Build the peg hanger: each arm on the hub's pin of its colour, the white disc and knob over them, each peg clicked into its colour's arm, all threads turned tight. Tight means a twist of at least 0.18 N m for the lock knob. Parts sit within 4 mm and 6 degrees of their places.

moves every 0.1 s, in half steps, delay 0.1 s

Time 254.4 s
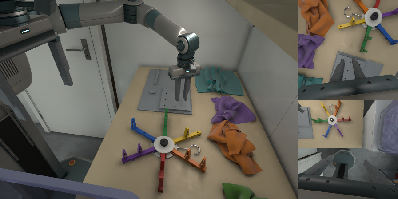C538 R436560332500600500468500405128e409482252 L534624417500600499403499477030e475536475

L501498670502544500500e448500590
L500500664502544500500
L500502656500542500500
L500508632500536500500
L500514606500528500500
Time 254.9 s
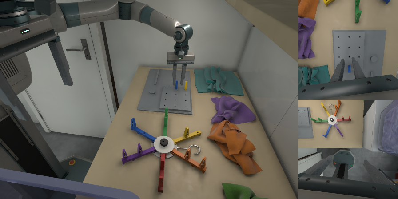C538 R436560332500600500468500405128e409482252 L535624447499600499400499504030e466536490

L498514569502518500500
L499510541502510500500
hold
L499500506
hold
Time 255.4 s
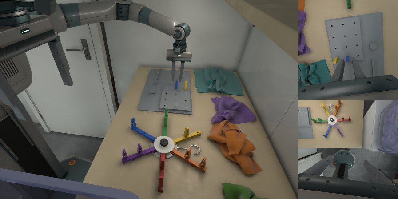C538 R436560332500600500468500405128e409482252 L535627458499600500401499515030e462538496

hold
hold
hold
L496496499
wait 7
L497496496
hold
hold
